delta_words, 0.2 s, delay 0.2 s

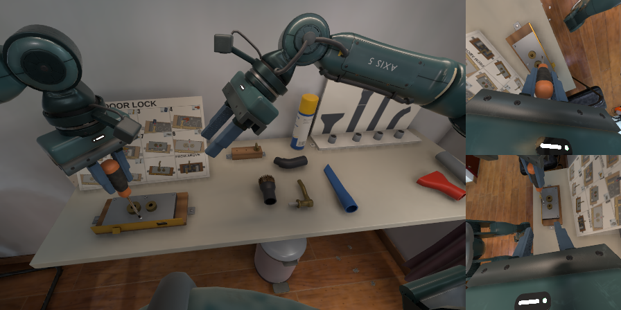R -40 217 287, -67 72 -17, -25 0 97, 43. L -212 275 243, 0 100 0, -58 0 -82, 25. Base. Head -14 41. Camera 441, 0 66 75, 100 0 0

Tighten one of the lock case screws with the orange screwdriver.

R left 1 away 1 tipaway 0 L left 2 down 4 away 3 cw 50 close 25
